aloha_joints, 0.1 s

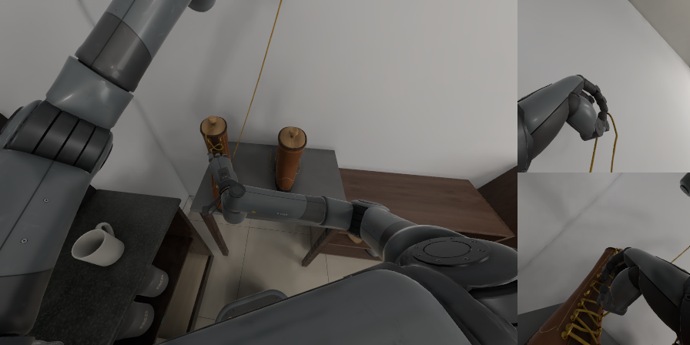R joints 30 32 -57 114 134 66 -102, 595 10 156, 83 2 -56, 56 9 83, 0, tips 17 35 108, 25 58 109, 6 44 75, -13 40 67. L joints 92 18 -36 63 118 -18 -5, 635 -246 679, -3 -98 -19, -52 18 -84, 0, tips 16 -38 109, 24 -50 108, 6 -44 65, -13 -42 58. Torso joints 634. Base. Camera 125 -21 630, 62 -17 -76, -27 -96 0
[1.609, 0.314, -0.622, 1.107, 2.065, -0.307, -0.087, 0.00, 0.016, -0.038, 0.109, 0.024, -0.050, 0.108, 0.006, -0.044, 0.065, -0.013, -0.042, 0.058, 0.529, 0.560, -0.987, 1.981, 2.338, 1.147, -1.775, 0.00, 0.017, 0.035, 0.108, 0.025, 0.058, 0.109, 0.006, 0.044, 0.075, -0.013, 0.040, 0.067, 0.634, 0.000, 0.000, 0.000]

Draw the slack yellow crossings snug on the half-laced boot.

[1.616, 0.317, -0.624, 1.106, 2.064, -0.306, -0.079, 0.00, 0.018, -0.044, 0.106, 0.024, -0.046, 0.106, 0.006, -0.044, 0.065, -0.013, -0.042, 0.058, 0.529, 0.560, -0.988, 1.981, 2.338, 1.147, -1.775, 0.01, 0.017, 0.035, 0.108, 0.025, 0.058, 0.109, 0.006, 0.044, 0.075, -0.014, 0.040, 0.067, 0.634, 0.000, 0.000, 0.000]
